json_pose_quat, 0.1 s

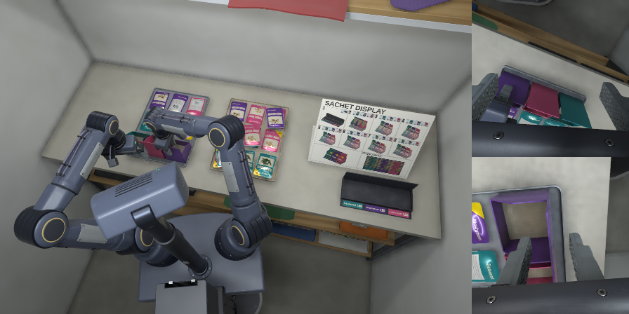R 451 102 138, 0 -1 -100, -95 32 0, 40. L 318 204 321, 0 0 -100, 0 100 0, 110. Base. Camera -211 -182 1305, 45 1 -89, -8 -100 -5
{"right": {"position": [0.451, 0.102, 0.138], "rotation": [0.003, 0.585, -0.811, 0.001], "gripper": 0.040}, "left": {"position": [0.318, 0.204, 0.321], "rotation": [0.001, 0.000, -1.000, 0.000], "gripper": 0.110}, "base": [0.000, 0.000, 0.000]}

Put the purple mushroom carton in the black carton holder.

{"right": {"position": [0.451, 0.102, 0.127], "rotation": [0.002, 0.584, -0.811, 0.001], "gripper": 0.026}}
